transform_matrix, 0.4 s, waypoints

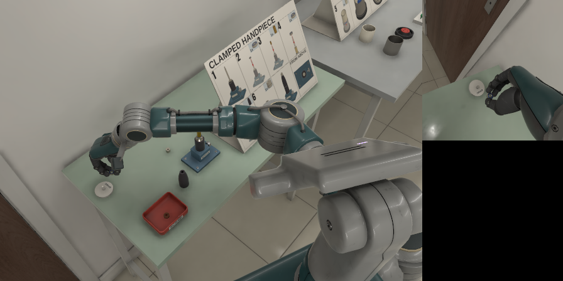R 591 223 74, 0 0 -100, 58 82 0, 8, tips 15 36 124, 23 59 126, 6 59 125, -10 40 60, -21 40 54. Base. Camera -31 193 864, 59 -25 -77, -42 -91 -3
matrix: -0.817 0.576 0.001 0.591 0.576 0.817 0.004 0.223 0.002 0.004 -1.000 0.074; gripper: 0.008; thumb: 0.015 0.036 0.124; index: 0.023 0.059 0.126; middle: 0.006 0.059 0.125; ring: -0.010 0.040 0.060; little: -0.021 0.040 0.054
base: 0.000 0.000 0.000

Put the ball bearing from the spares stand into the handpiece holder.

matrix: -0.818 0.576 -0.003 0.587 0.576 0.818 0.003 0.138 0.005 0.001 -1.000 0.127; gripper: 0.000; thumb: 0.016 0.042 0.122; index: 0.023 0.056 0.125; middle: 0.006 0.055 0.124; ring: -0.010 0.041 0.059; little: -0.021 0.040 0.055
